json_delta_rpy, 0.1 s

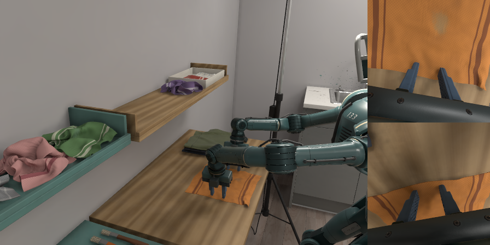R 558 -62 819, -1 27 -96, -100 0 1, 40. L 555 184 820, 0 -27 -96, -100 1 0, 39. Base. Camera 249 1229 1509, 38 -86 -33, -91 -41 1

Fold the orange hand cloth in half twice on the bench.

{"right": {"position": {"x": -0.3, "y": 0.6, "z": -1.6}}, "left": {"position": {"x": -0.2, "y": -0.4, "z": -1.1}}}
